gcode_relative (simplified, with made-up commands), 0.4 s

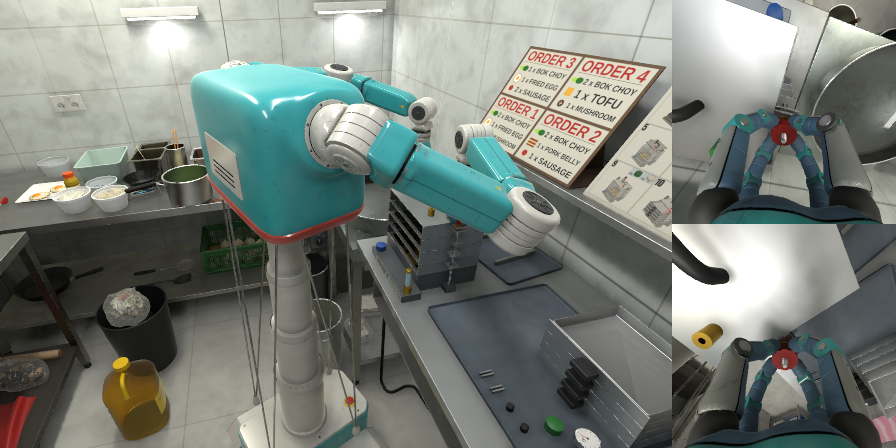R 386 -256 242, 0 0 -100, -20 -98 0, 20, tips 0 -15 122, 16 0 123, 0 19 122, -18 0 123. L 480 -5 241, -1 -1 -100, -65 76 0, 19, tips 0 16 122, 16 0 122, 0 -17 122, -16 0 122. Base. Camera -358 -780 746, 48 71 -52, 82 -57 -2

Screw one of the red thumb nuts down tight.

T1 G91 G1 X-0.5 Y-0.3 Z0.0 A0.1 B0.0 C-0.2 S5.3
T1 M100 (ring) -0.4 0.0 0.9
T2 G91 G1 X0.1 Y-0.6 Z-0.2 A-0.2 B0.0 C-5.5 S4.3
